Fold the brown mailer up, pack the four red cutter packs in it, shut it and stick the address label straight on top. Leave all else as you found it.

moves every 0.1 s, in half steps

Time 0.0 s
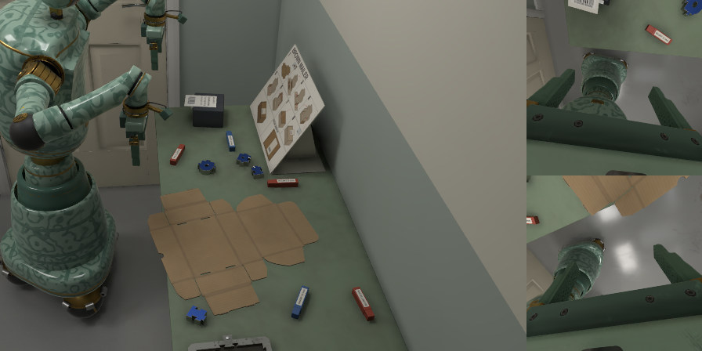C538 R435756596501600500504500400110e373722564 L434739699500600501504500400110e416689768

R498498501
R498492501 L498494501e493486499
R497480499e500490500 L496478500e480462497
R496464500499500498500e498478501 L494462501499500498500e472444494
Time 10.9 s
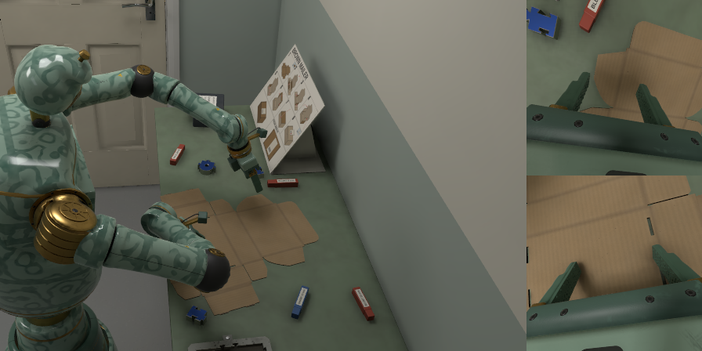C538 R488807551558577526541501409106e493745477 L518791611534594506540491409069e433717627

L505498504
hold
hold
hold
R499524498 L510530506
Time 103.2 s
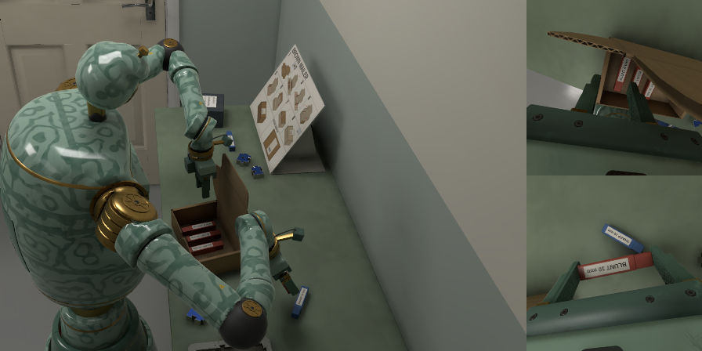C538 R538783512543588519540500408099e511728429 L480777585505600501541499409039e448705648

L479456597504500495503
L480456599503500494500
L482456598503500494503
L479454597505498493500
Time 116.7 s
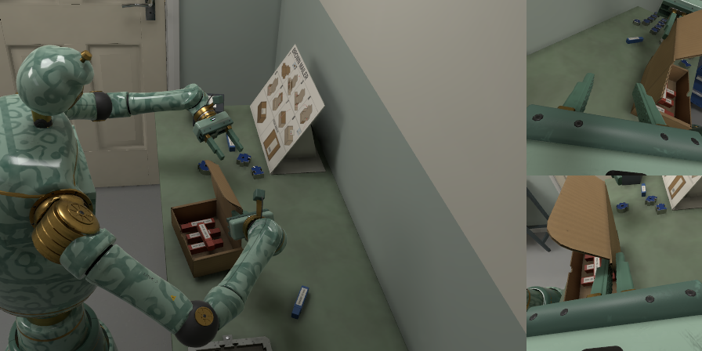C538 R506768552466542584592496539007e488747443 L500767613559541430422504437058e396750642

L490502481500506500500
L480504463501512502500
L472510460501518502500
L467514463500524500500
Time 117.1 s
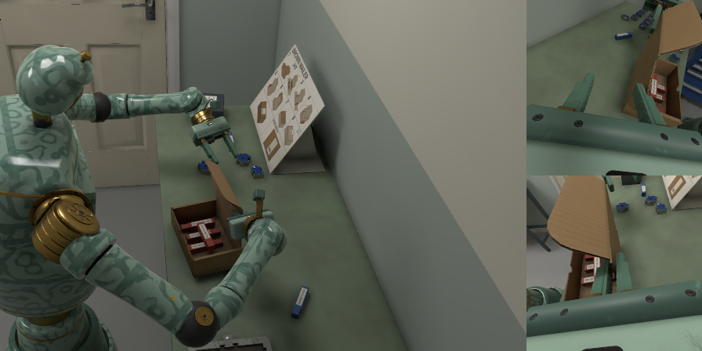C538 R506768552466542584592496539007e488747443 L495769606551542425416503446058e396751641

L465518464502528499500
L467520463502530499500
L473514458500522500500
L482506453500512500500
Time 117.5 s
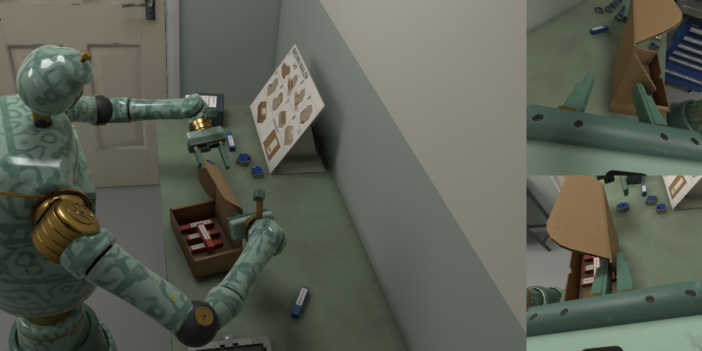C538 R506768552466542584592496539008e488747443 L489772598536542417408503461058e397753640

L488502448
L493500445500502500490
R500498500 L504500448
L515498456500500500484
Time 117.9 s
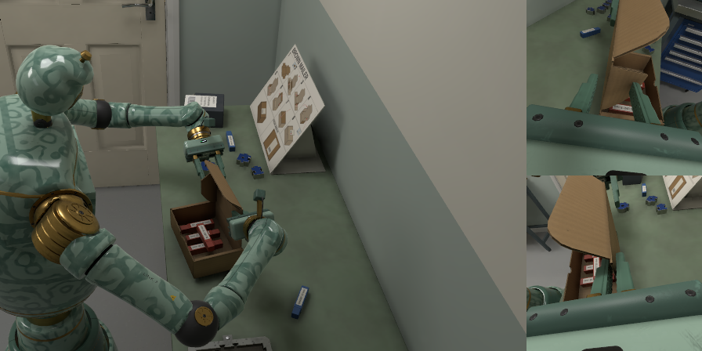C538 R506768552466542584592496539008e488747443 L488772587535542416407503463034e397755638

L520496465
L520492474500498500485e521496493
L519488481
L516486483500500500491
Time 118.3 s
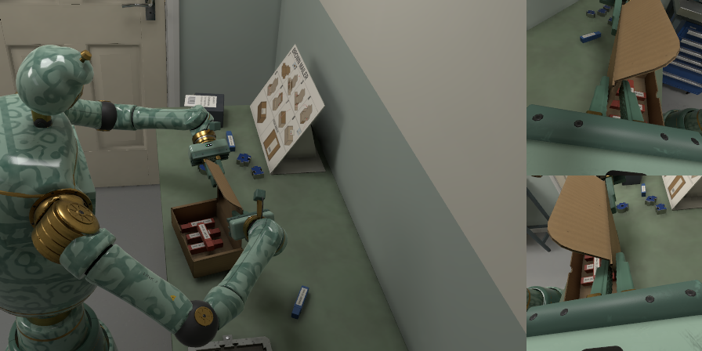C538 R506768552466542584592496539008e488747443 L493771581535542416407503463008e402755636

L508490489
L500492491
hold
L499496494499500498500
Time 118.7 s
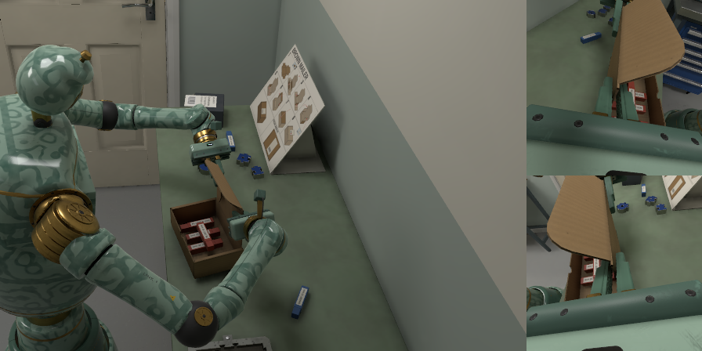C538 R506768552466542584592496539008e488747443 L493770581535543417407504463008e403754636

hold
hold
R475506495509500475500 L479502486509500475500
R455512488521500450500e468518444 L459508479518500449500
R446516483525500441500e458524438 L448512475523500440500
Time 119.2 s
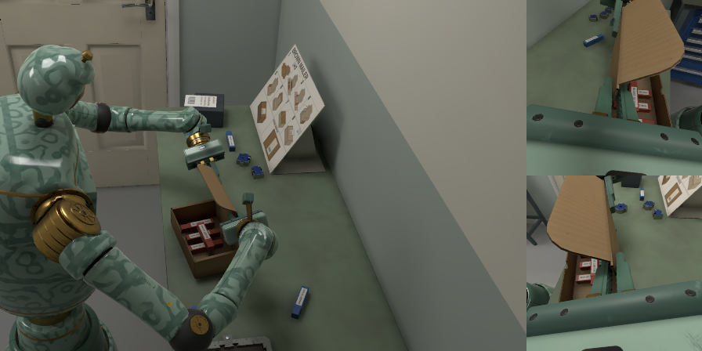C538 R502769550474541587589477538008e484749437 L489771579543541420410523464008e395758637

R449522484524500439500 L451518476524500439500
R454530486524500439500 L457526480524498439500
R457534487524500442500 L460530480523498440500
R458540489525500441500 L464536483523500440500
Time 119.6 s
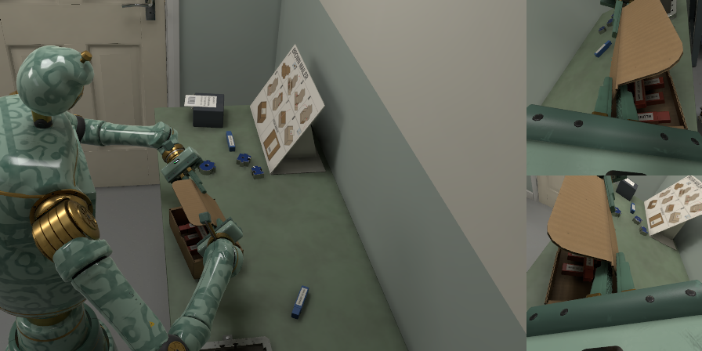C538 R492774546491533594569434530008e473755426 L479777575560532427430566472008e376768631

R463544490527500440500 L469542485524500439500
R469546494525498441500 L476546488525498441500
R473546496523498445506 L479546491523498445506
R484526499514500470500 L490528494513500468500
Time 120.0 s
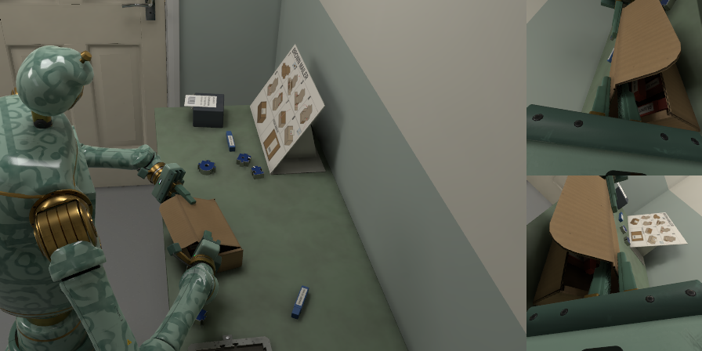C538 R486784544502517599533407515014e456768424 L473786572570515431466593486015e363779616

R498504501501502497519 L500506500501500497518
R513490500492502520500 L508490514491500521500
R523486497487502536518 L511484528485500535518
R529482487485502544500 L506480537484500542500
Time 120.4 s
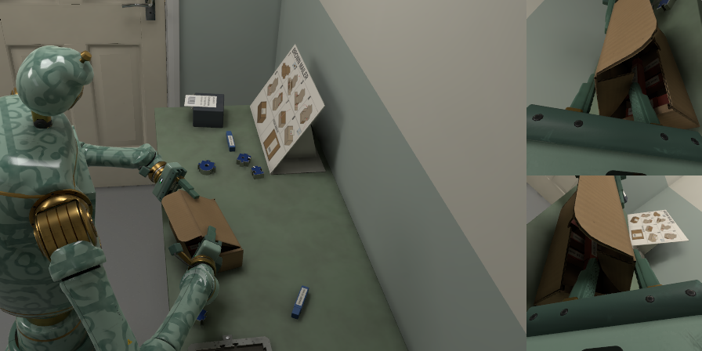C538 R488783544501520598544412518052e460764423 L474785575568520430456588482051e365776621

R532478474481502546510 L502476542483500545510
R537470467482500543500 L504470546481500542500
R541466467484500538500 L508466553484502538500
R544468468488500529500 L511468555488502529500
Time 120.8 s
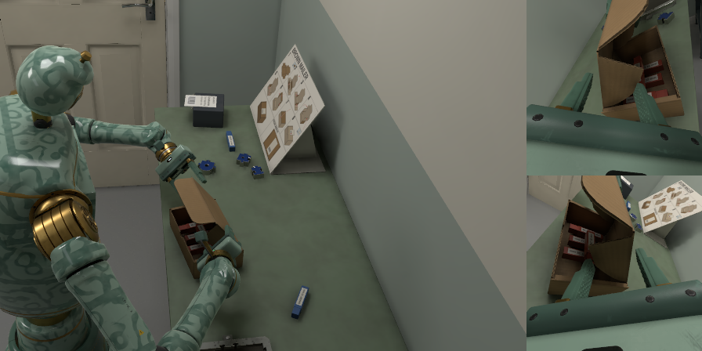C538 R496777538493532595570434528062e470753420 L476779586560532426431567472061e371765635

R548474470491496516492e523466497 L507470551492498520494
R549476476482480491500 L493448538508490519500
R549480485473462467494 L480426522526484523492
R548488493468454456500 L474416507536480526500
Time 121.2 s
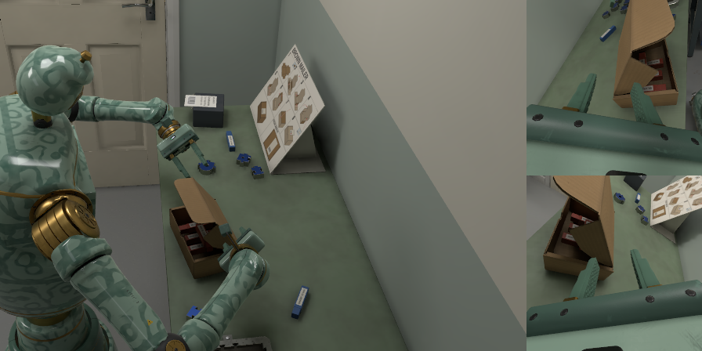C538 R507772533482545587561436546048e478746423 L475768594559546433423556471052e372751645

R546496501467454454500 L476420490540476529500
R537512514466454457500 L487440464541474530500
R530526527466454457500 L500458441542470532505
R528538540467454454500 L509466427545468533500
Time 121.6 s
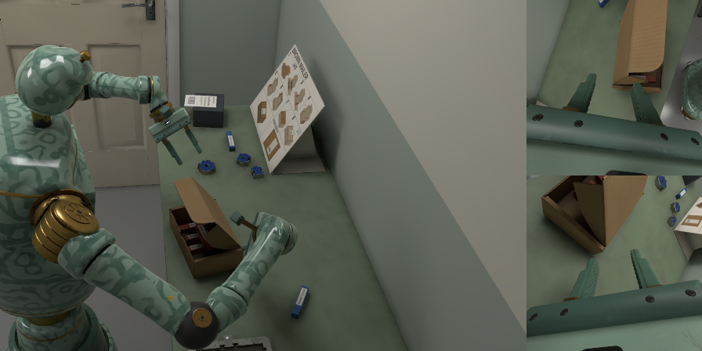C538 R515774536474573564517438577048e490741440 L472754587556575465417548471057e389736650

R524544546467454454503 L510468425546470532500
R516548555469456458500 L509468423546470532500
R507552564470460461500 L511470422543472529503
R488552572481474472500 L516484419531480520500
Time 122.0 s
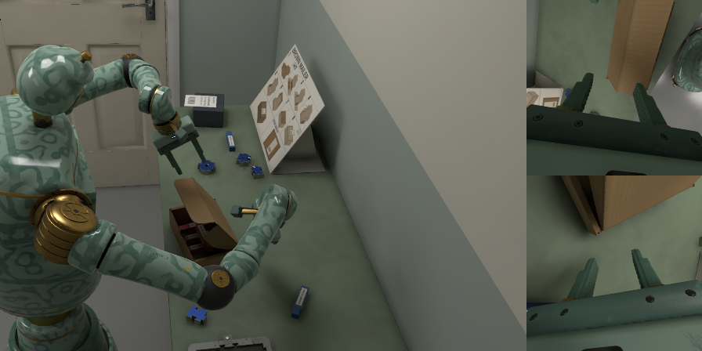C538 R520785548483592536472461588051e495739463 L475748570540592504414539467060e428711634

R470550579492490486500 L522500418517488511500e583444400
R460556578497498495500 L516504444506494503500e546484437
R462560570 L505502479
R474540545
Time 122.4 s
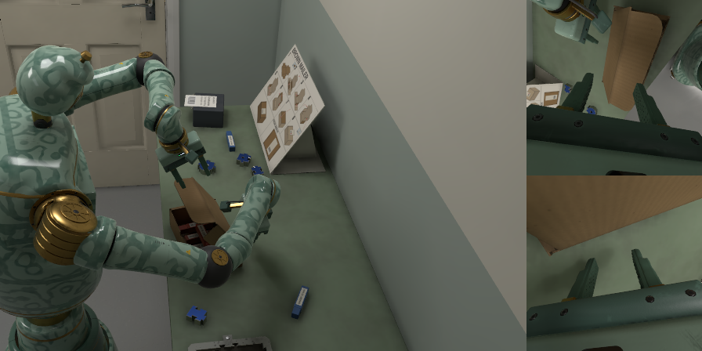C538 R513796564488594531465467588051e492744480 L478748559535593515414538465060e440704620

R486516516
R496502500503500501500
hold
hold
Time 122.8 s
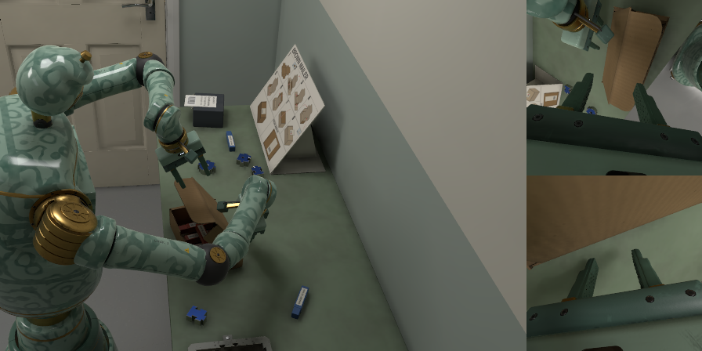C538 R512798566487594532465466587051e491745482 L478748558535593514414538465060e440704620

hold
hold
R479500495500498500500 L504520500
R462498493500494500500 L510540502500498500500
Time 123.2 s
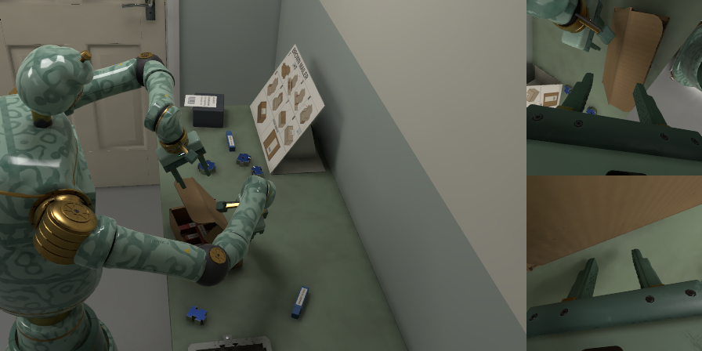C538 R510798566487594532465466587051e491745481 L478750559535593514414538465060e440705620

R467498493 L513548502500496500500
R480500492 L511546499500496500500
R490500494 L501542497
L491536496
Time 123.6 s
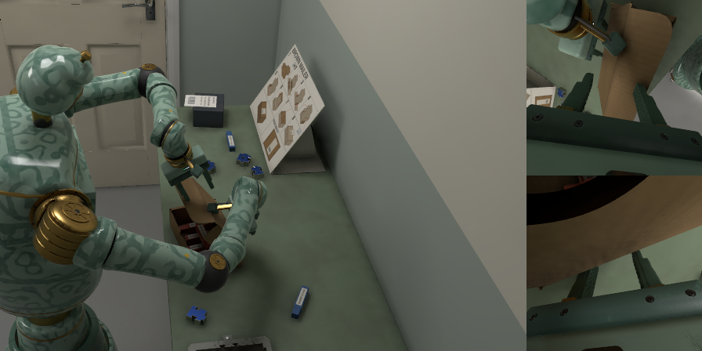C538 R505798564487594531463466586051e491746478 L480760559534593515415538463060e440713619

R498498501 L486532494e499530498
L486534494
L486534494
L488534495500500500495
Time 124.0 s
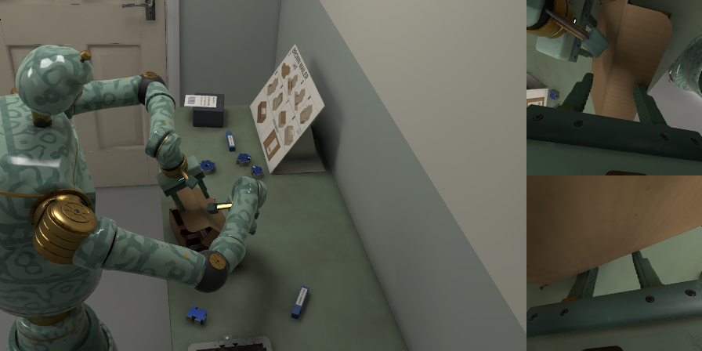C538 R505798565487594531463466586051e491746478 L477768557535593515415538463060e440719619

L491532496
L492532498500500500495
L495530498
L497534499
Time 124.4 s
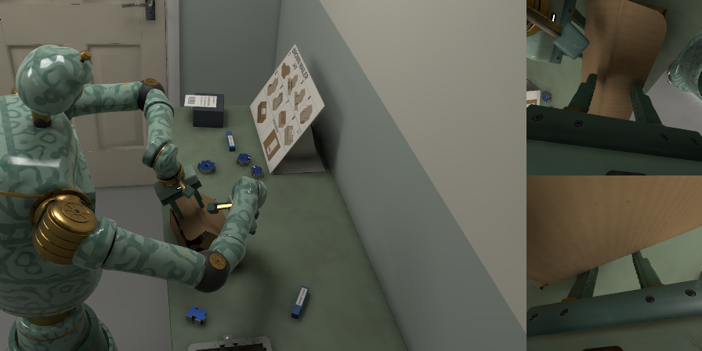C538 R505798565487594531463466586051e491746478 L475775557534593514415537463050e440724619

L504538503502500499500
L507540505e492540498
L509532504
L509524504500500500503
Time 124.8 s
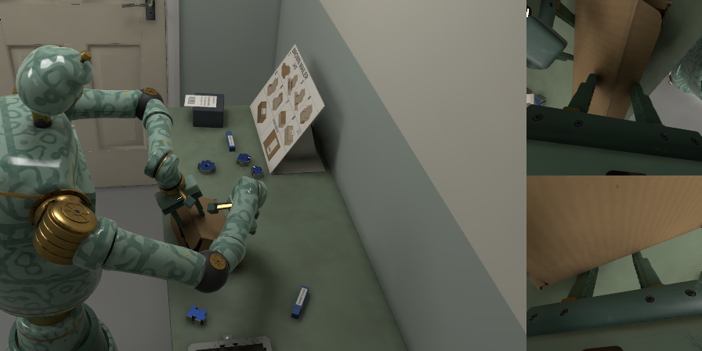C538 R505798565487594531463466586051e491746478 L476783557534593515415537463050e438731618

L505524502
L500526500501500497503
L497520499
L495514498501500497503
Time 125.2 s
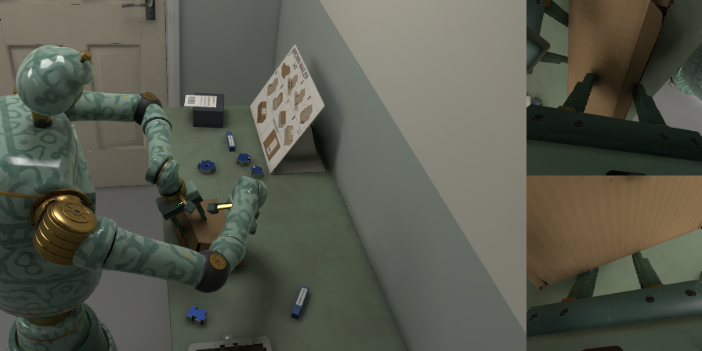C538 R505798565487594531463466586051e491746478 L477787557535593515415538463058e437735618

L488518495503500494500
L483522493505500488504
L476524490505500488500
L480518492506500486505
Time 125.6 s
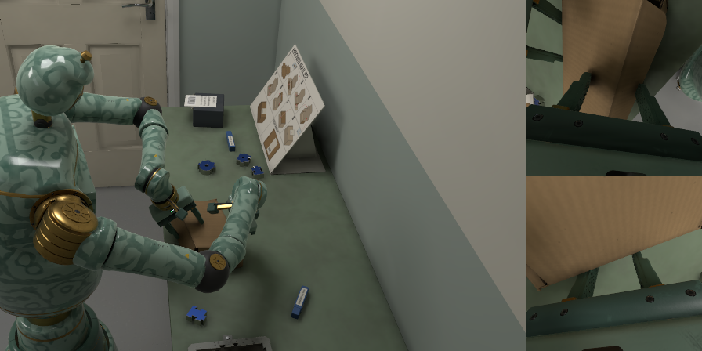C538 R505798565486594531463466586051e491746478 L474790556543589518419546465067e437738616

L483522493504500491500
L487528493
L491528496
L495526498
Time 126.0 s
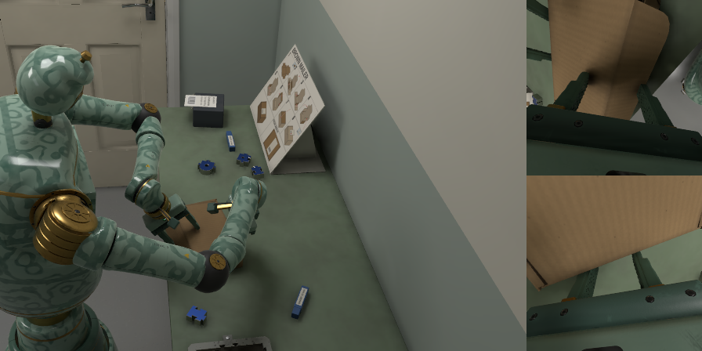C538 R505798565487594531463466586051e491746478 L471796555546586520421550466072e436742615

L497522499
L497524499
L498524501
hold
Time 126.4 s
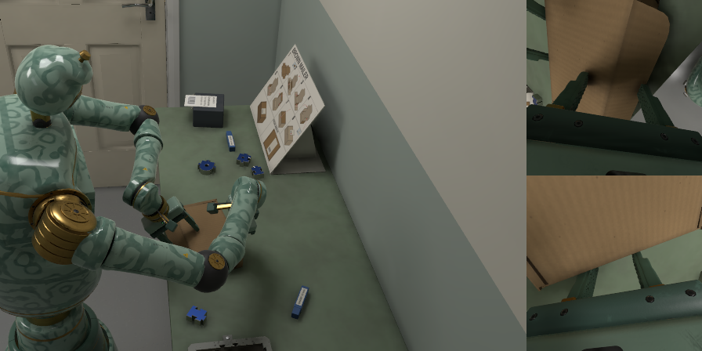C538 R505798565487594532463466586051e491746478 L471797555549585520422553466074e436743615

hold
L501504502
L504484503498502508495
L507458505496502509500
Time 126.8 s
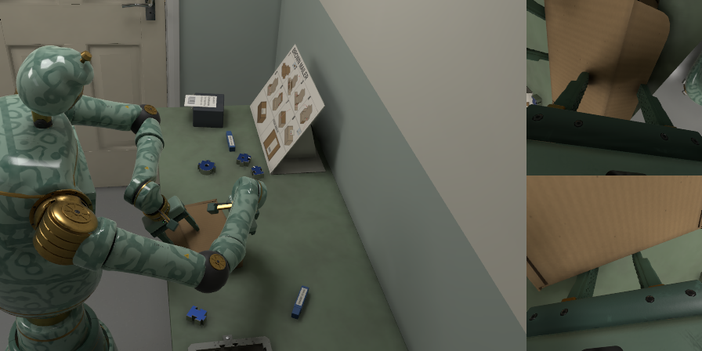C538 R505798565486594531463466586051e491746478 L471796555547586520421551466069e436742615

L509438504495500512497
L509434504497500511500
L511432503498500508497
L511432503497500506500e508452507
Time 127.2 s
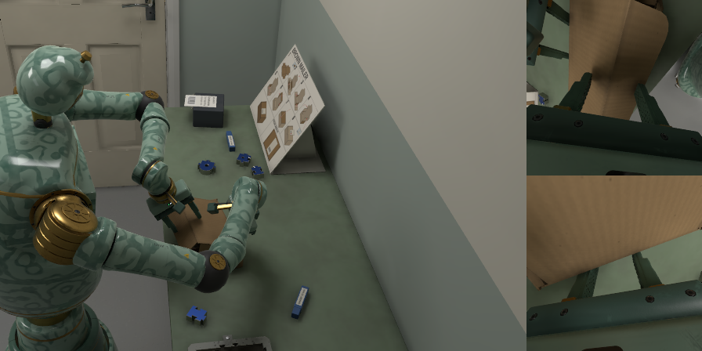C538 R505798565487594532463466586051e491746478 L473782556540590517417543465064e439731617

L511432503497500504500e507454505
L509430504497500504500e507448505
L509432504498500505496e507446505
L509432504498498505500e505446504
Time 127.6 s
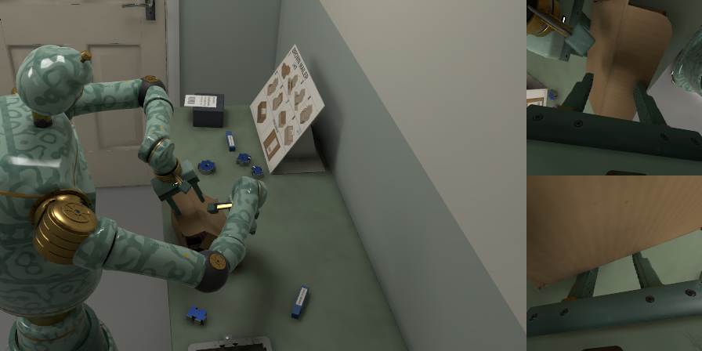C538 R505798565487594531463466586051e491746478 L475768557536592515415540464060e440720619

L506438503
L504460503499500503500
L500488500
hold
